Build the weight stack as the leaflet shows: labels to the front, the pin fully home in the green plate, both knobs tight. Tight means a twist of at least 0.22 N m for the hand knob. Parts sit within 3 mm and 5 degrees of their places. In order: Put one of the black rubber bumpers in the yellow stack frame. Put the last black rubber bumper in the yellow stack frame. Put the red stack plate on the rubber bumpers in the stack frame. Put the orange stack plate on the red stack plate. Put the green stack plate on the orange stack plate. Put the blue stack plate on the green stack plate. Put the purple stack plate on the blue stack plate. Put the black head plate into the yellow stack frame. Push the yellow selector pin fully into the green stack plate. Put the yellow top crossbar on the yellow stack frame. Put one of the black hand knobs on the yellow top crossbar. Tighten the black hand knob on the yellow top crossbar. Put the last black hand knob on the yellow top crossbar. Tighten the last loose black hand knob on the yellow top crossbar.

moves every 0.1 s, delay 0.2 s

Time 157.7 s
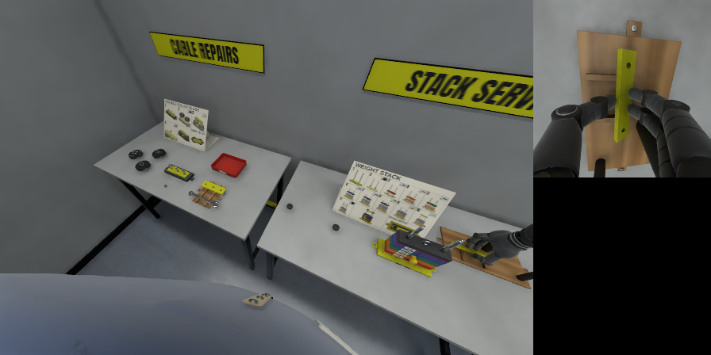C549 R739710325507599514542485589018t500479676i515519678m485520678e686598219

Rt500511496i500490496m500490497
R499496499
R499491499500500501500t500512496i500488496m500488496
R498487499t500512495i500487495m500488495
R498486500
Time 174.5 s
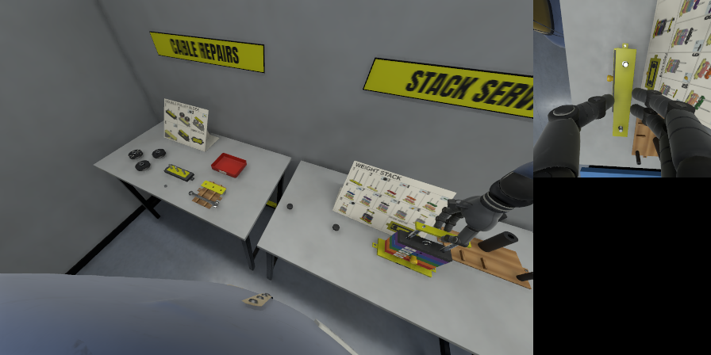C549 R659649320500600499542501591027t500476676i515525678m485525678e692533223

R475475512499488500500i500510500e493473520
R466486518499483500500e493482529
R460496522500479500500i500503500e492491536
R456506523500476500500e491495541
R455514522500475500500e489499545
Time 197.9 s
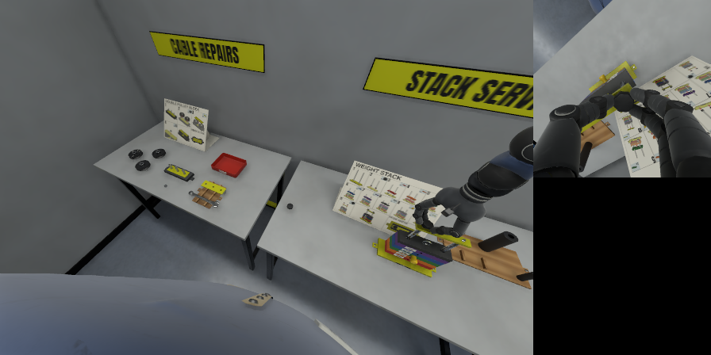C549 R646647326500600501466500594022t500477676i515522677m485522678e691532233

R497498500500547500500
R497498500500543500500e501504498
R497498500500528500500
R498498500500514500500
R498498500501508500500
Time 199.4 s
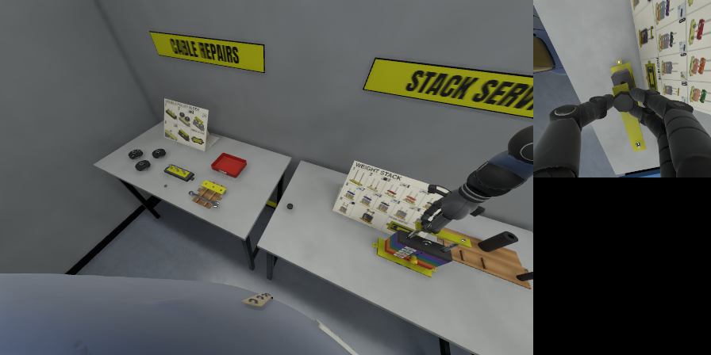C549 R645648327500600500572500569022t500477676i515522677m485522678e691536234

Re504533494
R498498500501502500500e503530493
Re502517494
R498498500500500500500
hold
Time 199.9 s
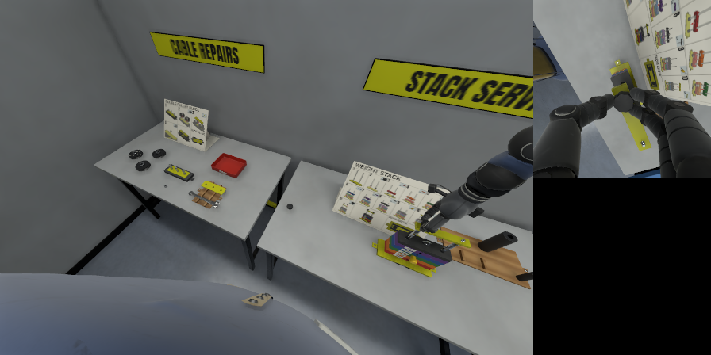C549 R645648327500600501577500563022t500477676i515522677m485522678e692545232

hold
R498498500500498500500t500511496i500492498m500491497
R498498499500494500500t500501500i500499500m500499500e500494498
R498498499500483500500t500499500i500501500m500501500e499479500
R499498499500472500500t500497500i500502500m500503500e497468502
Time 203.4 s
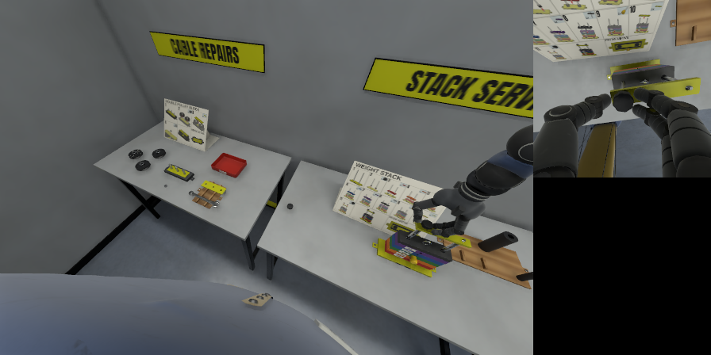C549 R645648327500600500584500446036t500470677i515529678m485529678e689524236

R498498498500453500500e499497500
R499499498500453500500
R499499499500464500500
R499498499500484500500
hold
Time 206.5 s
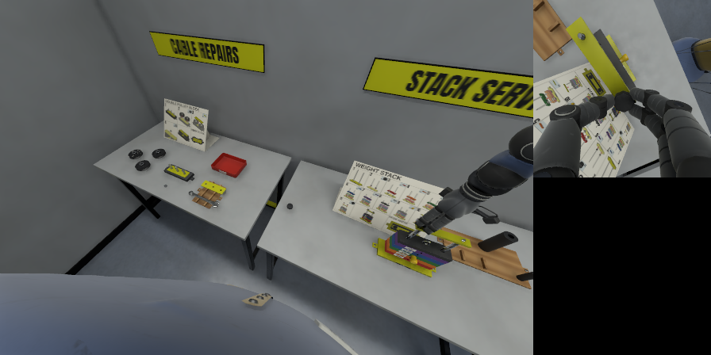C549 R646647327500600500408500460022t500477676i515521678m485522678e690529235

R497498499500547500500e501504497
R497498499500547500500
R497498499500547500500
R497498499500547500500e501506498
R497498499500547500500
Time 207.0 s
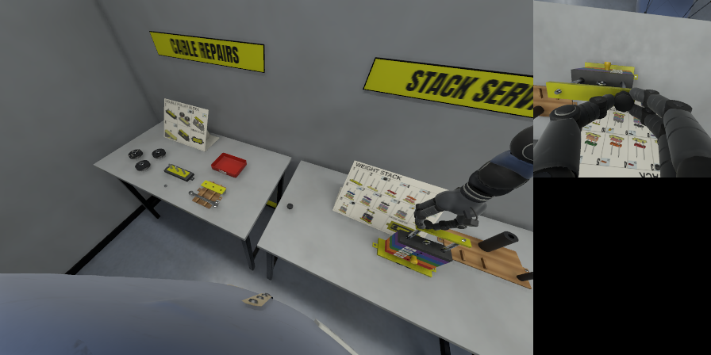C549 R646647327500600500412500548022t500477676i515521678m485522678e691532234

R497498500500547500500e501503497
R497498500500547500500
R497498500500546500500
R497498500500547500500e501505498
R497498500500547500500
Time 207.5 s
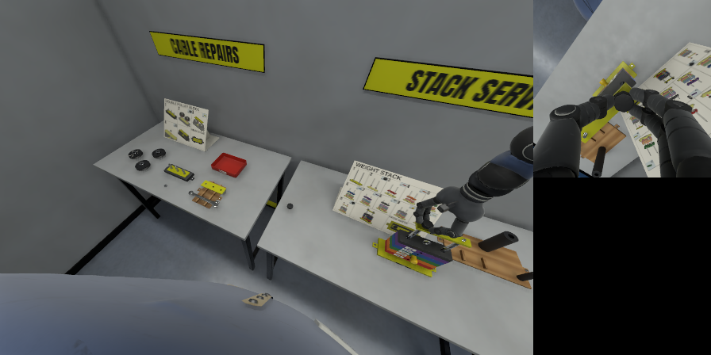C549 R645647326500600500484500599022t500477676i515521678m485522678e691534233

R497498500500543500500
R497498500500528500500e500502499
R498498500500514500500
R498498500500509500500
R498498500500508500500
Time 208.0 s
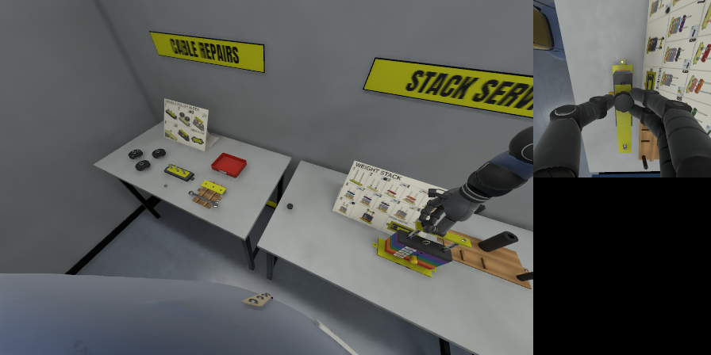C549 R645647326500600501552500585022t500477676i515521678m485522678e691536233

R498498500500507500500
R498498500500507500500
R498498500500508500500
R498498500500508500500
R498498500500507500500
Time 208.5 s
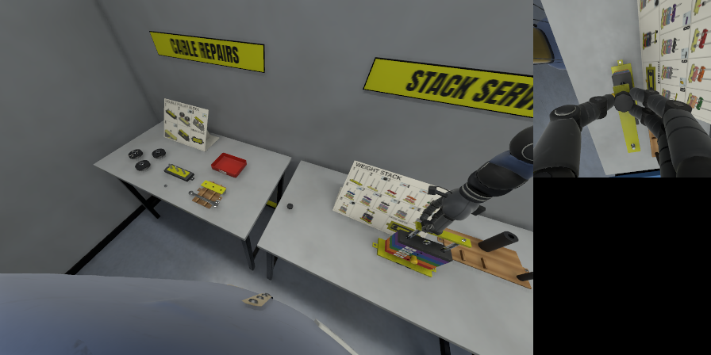C549 R645647327499600501565500576022t500477676i515521678m485522678e692536233

R498498500500507500500
R498498500500507500500
R497498500500506500500e501509498
R497498500500504500500e502526497
R498498500500502500500i500484494m500484495e503532495
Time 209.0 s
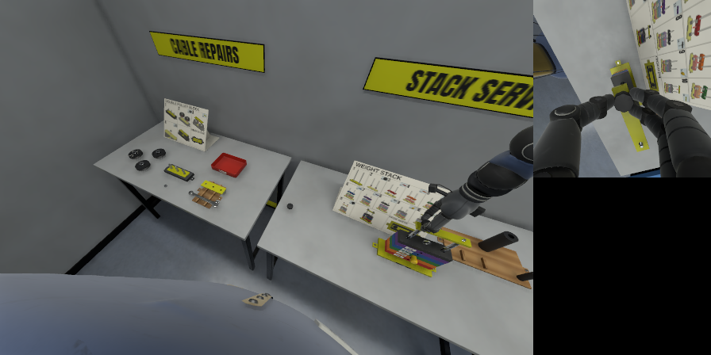C549 R645647327499600501575500566022t500478676i515521678m485522678e692537233

Re502519496
Rt500519493i500485494m500485495
Rt500517494i500487495m500487496
Rt500515494i500488495m500488496
Rt500509497i500493498m500493498
R499498500500497500500t500502500i500498500m500499500e500497498
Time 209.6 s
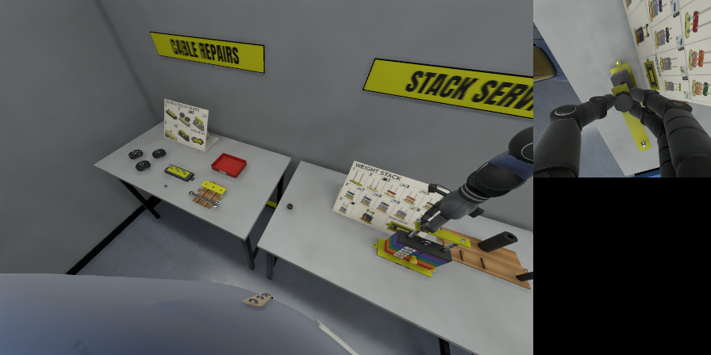C549 R645648327500600501577500563022t500477676i515522678m485522678e692547232

R499498499500491500500t500499500i500501500m500501500e499488499
R498499499500480500500t500498500i500502500m500503500e499479500
R499499499500470500500t500497500i500503500m500504500e497472503
R499499499500466500500t500495500i500506500m500505500e498476500
R499498499500465500500t500495500i500505500
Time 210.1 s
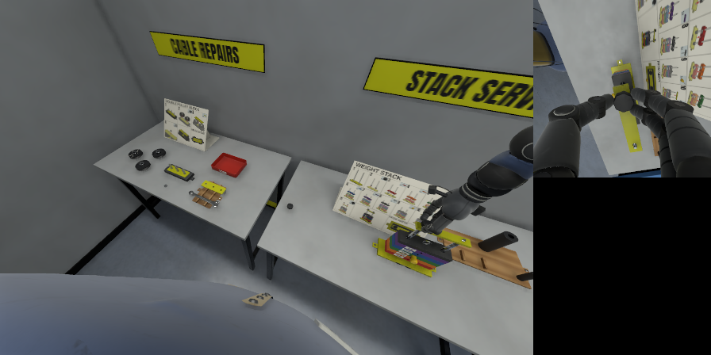C549 R645648327499600501561500579027t500475677i515524678m485525679e692541233

R500497499500464500500
R500498499501460500500t500499500e500498497
R500499500501457500500
R500498500500455500500
R499498500500455500500e500497499
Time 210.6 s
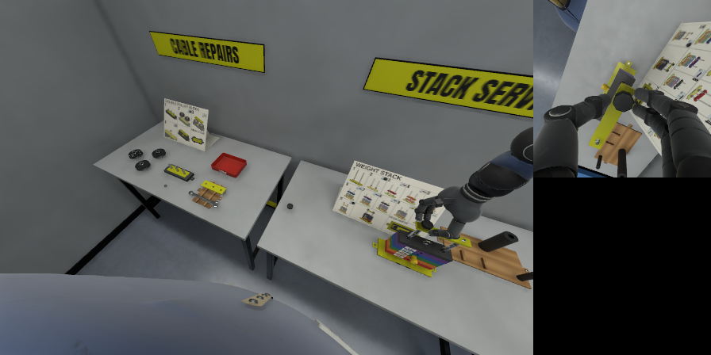C549 R645647326499600501493499600037t500470677i515529678m485529679e691533233

R499498500500455500500
R499499500500455500500
R499499500500455500500e500498500
R499499500501454500500
R498498501501454500500e499495500
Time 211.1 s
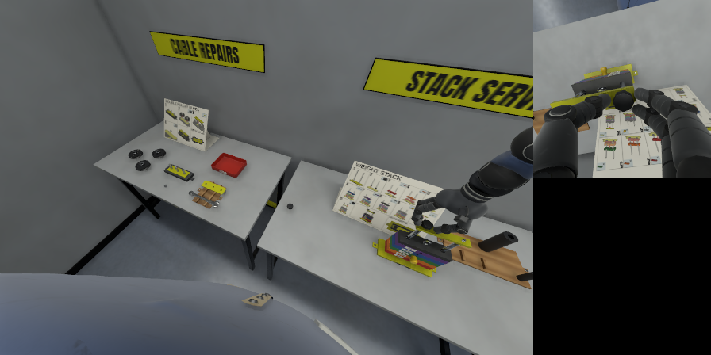C549 R646648327499600500419499558037t500470677i515529678m485529679e691532233

R498498500500454499500
R498498500500453499500
R498498501500453500500e500497500
R498498501500453500500
R498498500501453500500e499496500
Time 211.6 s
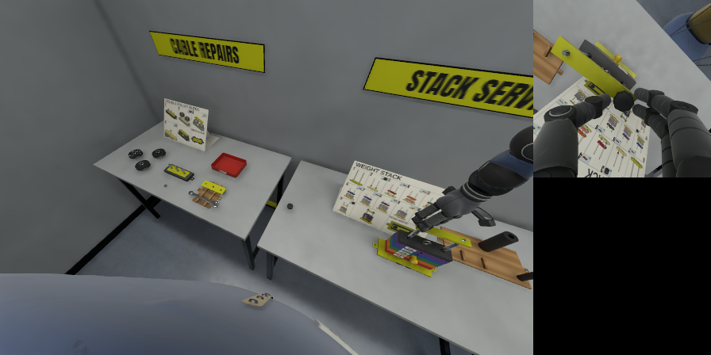C549 R646647327500600500404500472037t500470677i515529678m485529679e690529234

R498499500501454500500
R497498500500453500500
R497499499500453500500e499496501
R498499500500453500500
R497498500501453500500
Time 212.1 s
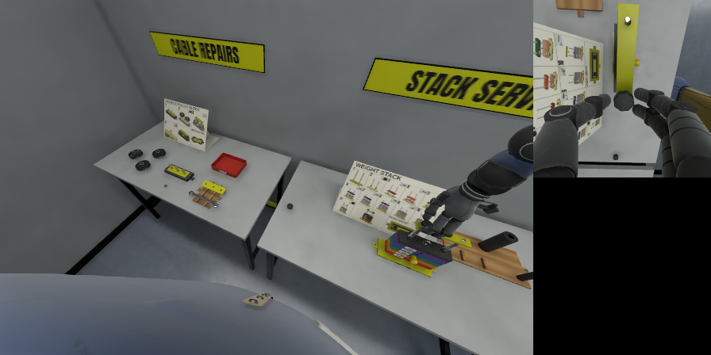C549 R646647328499600500464500407037t500470677i515529678m485529679e690527236

R497498499501455500500e500498498
R498498499500456500500
R498498499500456500500
R498499499501455500500
R498499499501454500500
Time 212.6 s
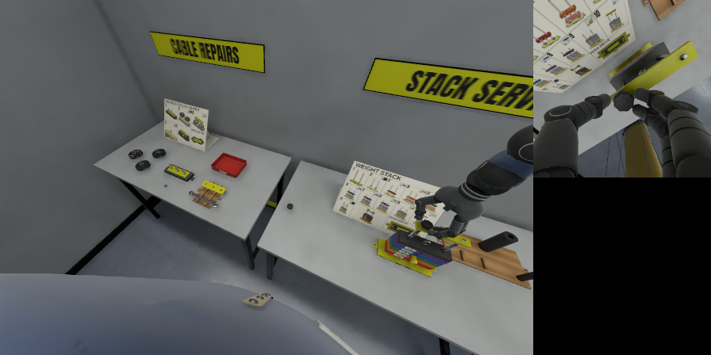C549 R645648328499600500550501413037t500470677i515529678m485529679e689524236

R498498498500453500500
R498498498500453500500
R498498499500453500500e499495500
R498498499500454500500
R498498499501454500500
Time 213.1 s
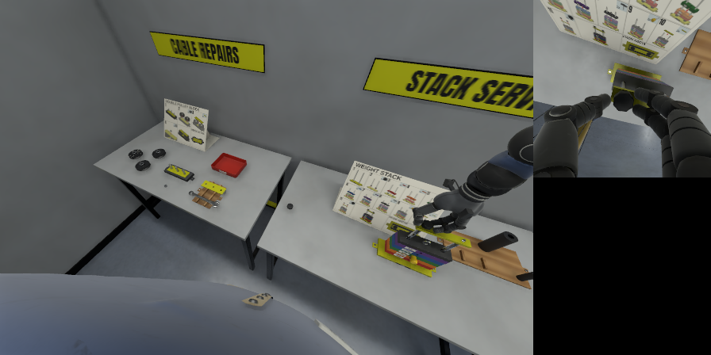C549 R645648327499600500599501485037t500470677i515529678m485529679e689523236

R499499498501469500500e500498497
R499499498500489500500
hold
hold
R498498500500502500500t500503500i500496500m500496500
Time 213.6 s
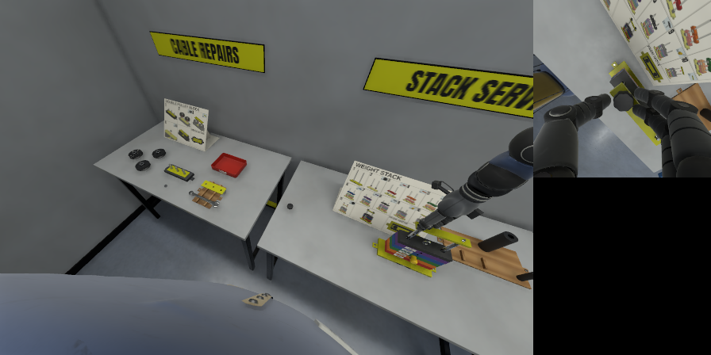C549 R645648327499600501592501539037t500470677i515529678m485529679e688520236

R498497500500505500500t500512500i500488500m500488500
R498498500500511500500t500513500i500487500m500487500
R498498500500518500500t500506498i500495498m500495498
R498499500500530499500t500511495i500492496m500490496
R498500500500542499500t500518491i500486494m500485493e501506500
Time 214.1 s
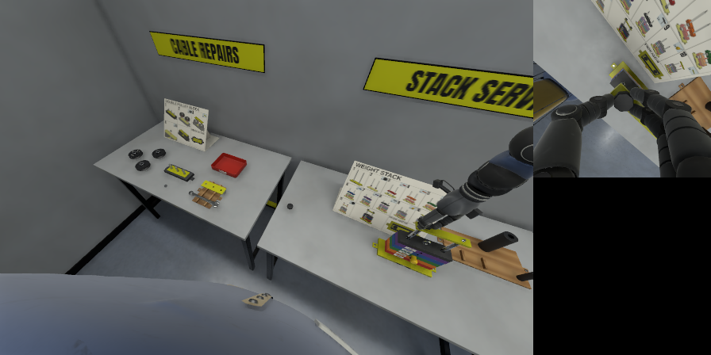C549 R645647327499600501596501527024t500477678i515522680m485523680e688521236

R498498501500546500500t500519492m500484494
R498498501500547500500i500486495
R499498500500547500500t500520492i500484494m500483494e501505499
R499498500500547500500
R498498500500547500500
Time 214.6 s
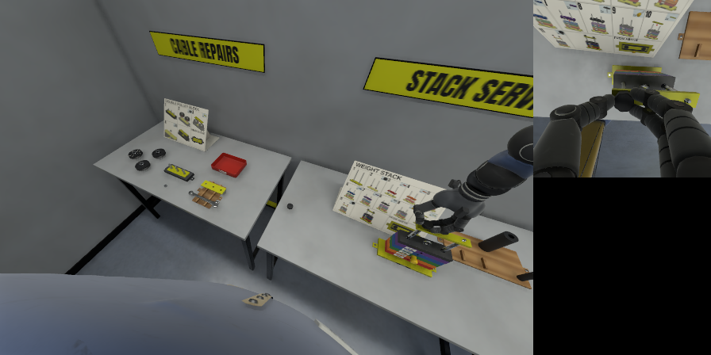C549 R645647327500600501586501448022t500478676i515522678m485522678e689524236

R499498500500546500500e502507497
R499498500500547500500
R498498500500547500500
R498498500500547500500e501506499
R498498499499547500500
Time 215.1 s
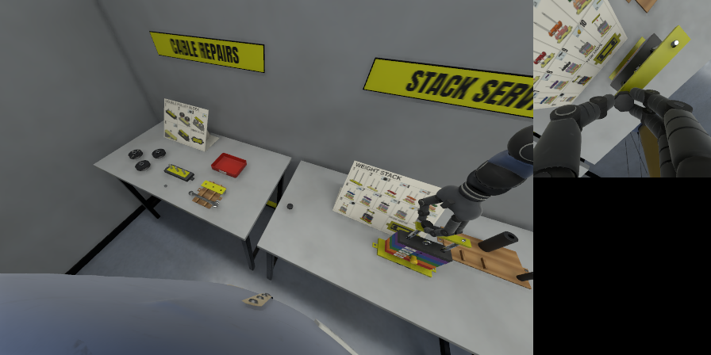C549 R645648328500600501511501401022t500478676i515522678m485522678e690526235

R498498499499547500500
R498498499500546500500e501505497
R498498499500547500500
R498498499500547500500
R498498499500547500500e501506497
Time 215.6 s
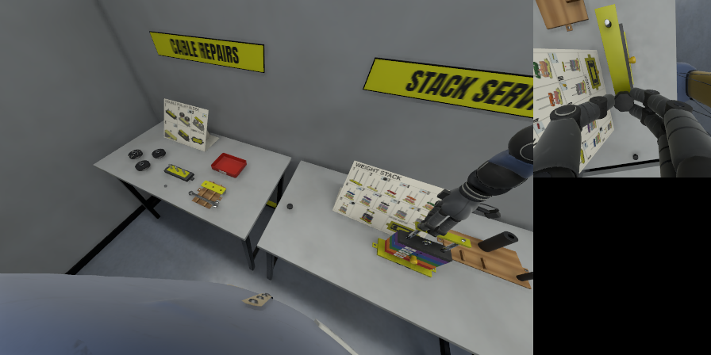C549 R646648327500600500429500430022t500478676i515522678m485522678e690529235

R497498499500547500500
R497498499500546500500
R497498500500546500500e501504498
R497498500500547500500
R497498500500547500500
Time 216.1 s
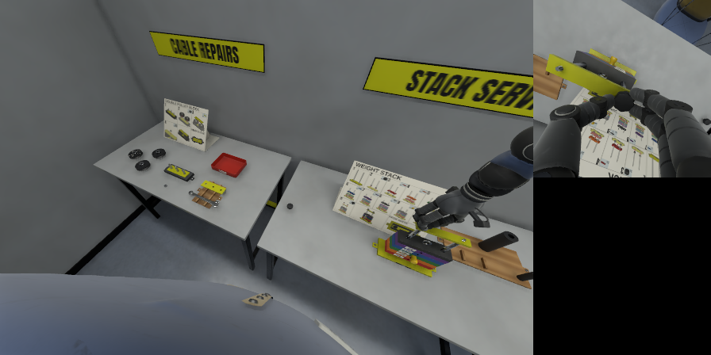C549 R646647327500600501401499513022t500478676i515521678m485522678e691532233

R497498500500547500500e501505498
R497498500500547500500
R497498500500547500500
R497498500500546501500e501504496
R497498500500547501500
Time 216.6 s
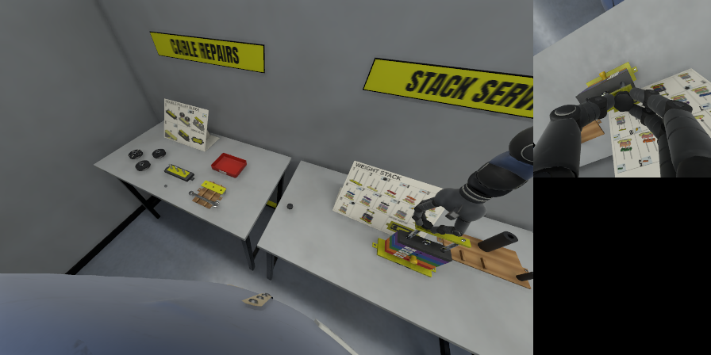C549 R646648326500600501450500587022t500478676i515521678m485522678e691534233

R497498500500547500500
R497498501500547500500e501505498
R497498501500543500500
R497498500500528500500
R498498500500514500500
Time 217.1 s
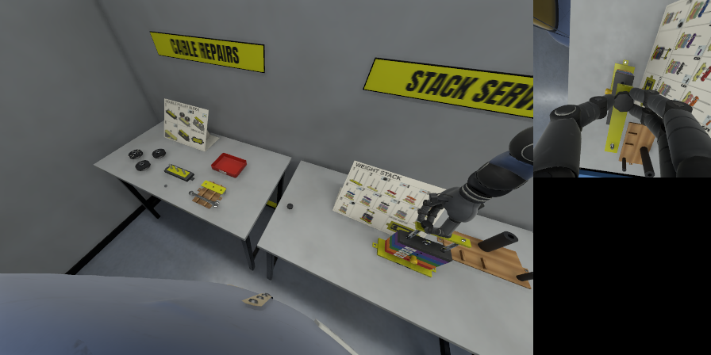C549 R645648326499600501537500593022t500478676i515521678m485522678e691536233

R498498500500509500500
R498498500500508500500
R498498500500507500500
R498498500500507500500e500500499
R498498500500507500500
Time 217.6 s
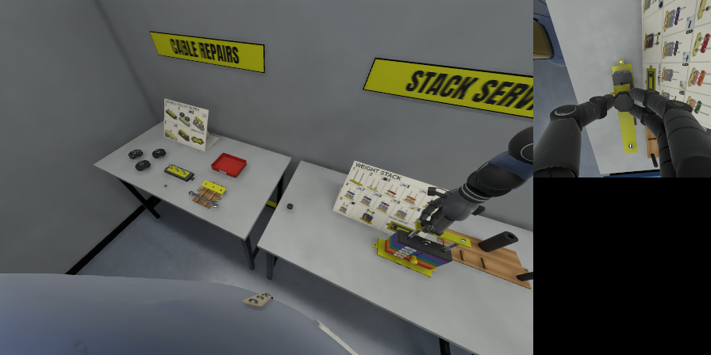C549 R645648326500600500561500579022t500478676i515521678m485522678e692537233

R498498500500508500500
R498498500500508500500
R498498500500507500500
R498498500500507500500
R497498501500506500500e502511497
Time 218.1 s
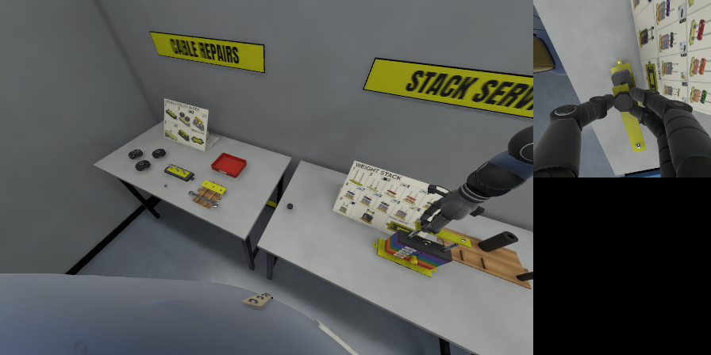C549 R645648327500600500572500570022t500478676i515521678m485522678e692537233

R497498501500504500500e504526494
R499498500500503500500e503530494
Re502518496
R498498500500500500500
hold
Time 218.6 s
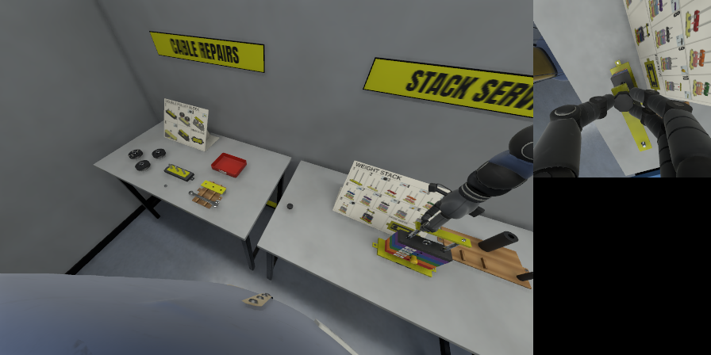C549 R645648327499600500578500563022t500477676i515521678m485522678e692545232

hold
R498498500500497500500t500512495i500491497m500490496e501498497
R498498500500493500500t500502500i500498500m500498500e500492499
R499498500500483500500t500499500i500501500m500501500e500482499
R499498499501473500500t500498500i500502500m500503500e498469499
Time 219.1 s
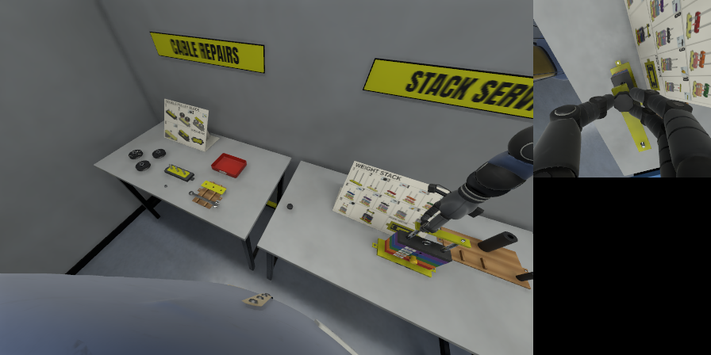C549 R645648327499600500576500565022t500477676i515521678m485522678e692546232

R499498499501467500500t500497500i500504500m500504500e497473501
R499498499500465500500t500495500i500506500m500506500
R500499499500465500500t500495500m500504500e500496498
R500499499501461500500t500497500
R500498499501456500500
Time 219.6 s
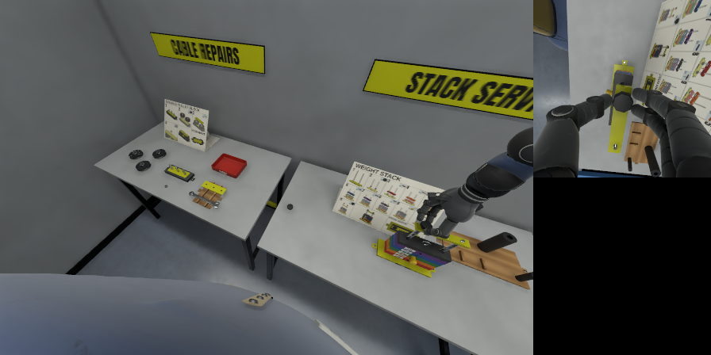C549 R645649327499600500529500596033t500471677i515527678m485528678e692536233

R499498499500454500500e500498500
R499498500500454500500
R499498500500454500500e500496499
R499499500501453500500
R499498501501453500500e499497501
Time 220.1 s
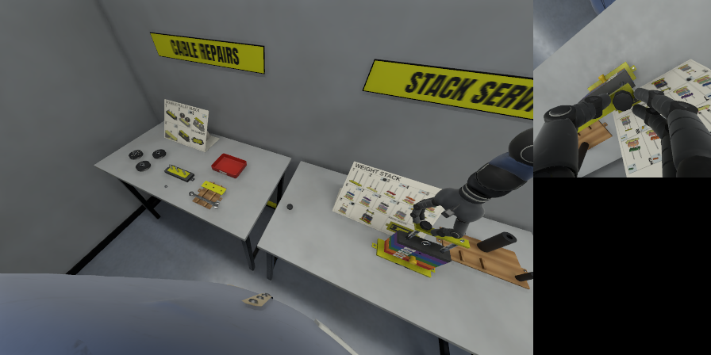C549 R646649327499600500446499584037t500469677i515529678m485529678e691534233

R499499500500453499500
R499498500501453499500e499496501
R498498500501454500500
R498498501500454500500
R498499501500453500500e499498503
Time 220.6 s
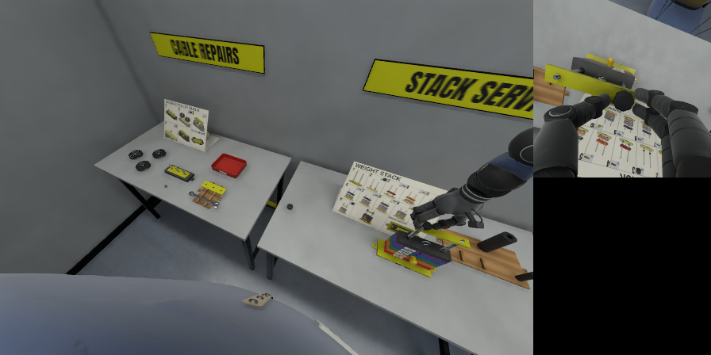C549 R646649327499600501400499509037t500469677i515529678m485529678e691531234

R498499501501453500500
R498498500501453500500e499495500
R498498499500453500500
R497498500501453500500
R497498500501453500500e499497500
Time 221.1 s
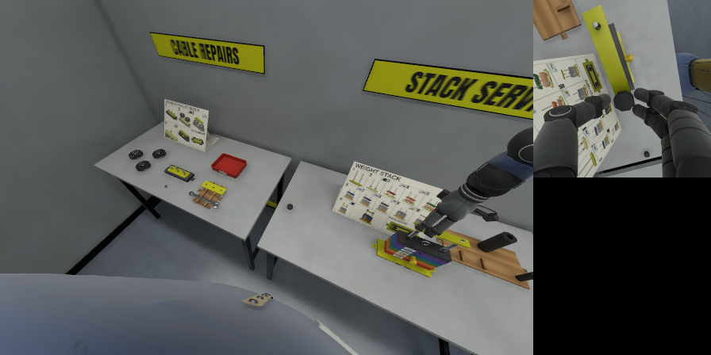C549 R646649328499600500432500427037t500469677i515529678m485529678e690529235

R498498499500454500500
R497498499500454500500e499497502
R497498500501454500500
R498499500501455500500
R498499499501457500500
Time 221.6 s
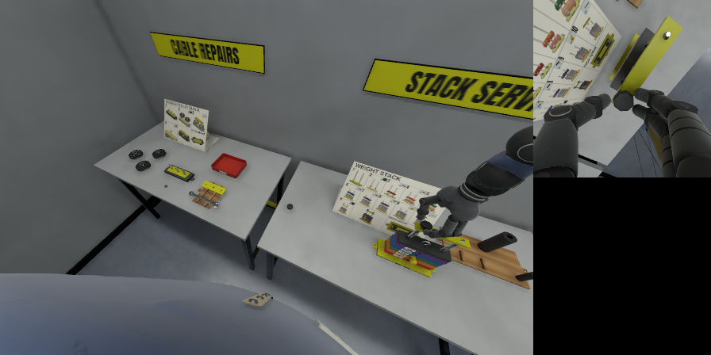C549 R645649328499600500516500401037t500469677i515529678m485529678e689526236

R498498499501455500500
R498498498501454500500
R498499498500454500500
R498499498500454499500e499495501
R498498499501453500500
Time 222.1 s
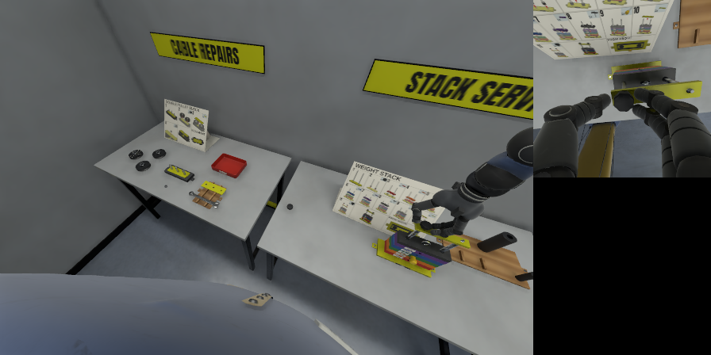C549 R645649327499600501586501449037t500469677i515529678m485529678e689525236

R498498499501453500500e499495499
R499498499500455500500
R499498499500470500500
R499499499500488500500
hold
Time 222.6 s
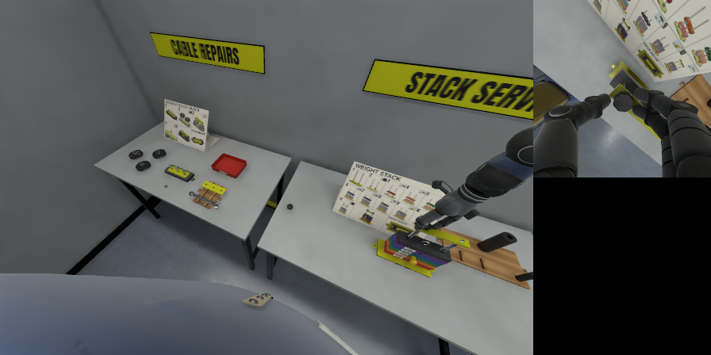C549 R645649327499600500595501532037t500469677i515529678m485529678e689522237

hold
R498499499500503500500t500504500i500497500m500497500
R497498499500506500500t500512500i500489500m500488500
R498498499500511500500t500513500i500488500m500487500
R498499500500518499500t500503499i500498499m500497499
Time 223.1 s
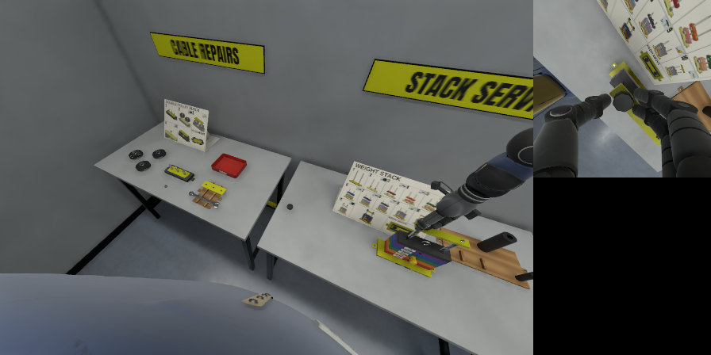C549 R645649327499600500594501535033t500472677i515527678m485527678e689522236

R498499500500530499500t500507496i500496498m500494497e501503499
R498499500500541500500t500515493i500490496m500489495
R498499500500546500500t500520492i500486495m500485494
R499498500500547500500t500519492e501506499
R499498500499547500500t500520492i500485495m500484494
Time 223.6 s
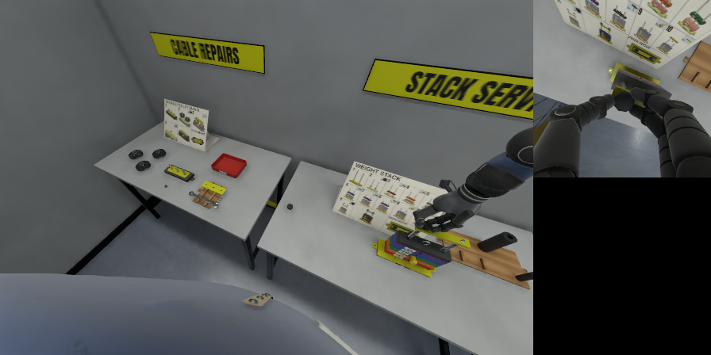C549 R645649327499600501598501480022t500477676i515522678m485523678e689523236

R498498500499547500500
R499498500500547500500e502506496
R499498500500547500500
R499498500500546500500
R499498500500546500500e501506498
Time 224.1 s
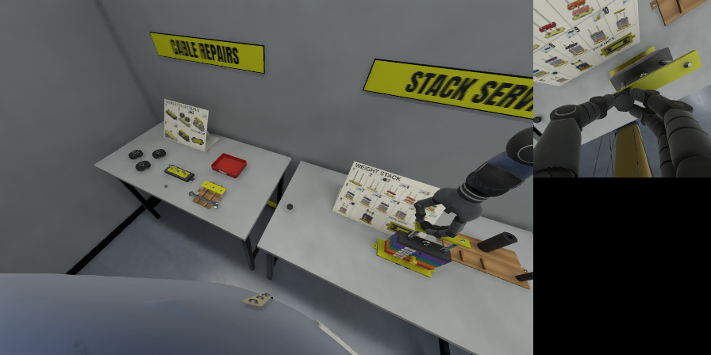C549 R645649327499600501544501410022t500478676i515522678m485522678e690526236

R499498499499547500500
R498498499499547500500
R498498499500547500500e501506498
R498498499500547500500
R498498499499547500500
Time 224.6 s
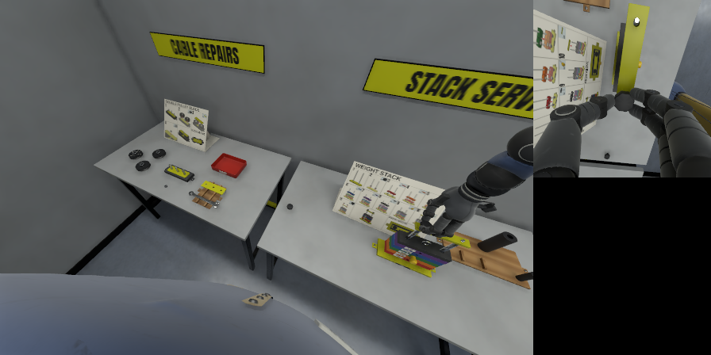C549 R646649327499600501457500410021t500478676i515522678m485522678e690529235

R498498499499547500500e501504498
R498498499500547500500
R497498499500547500500
R498498499499546500500e501506499
R497498499499547500500
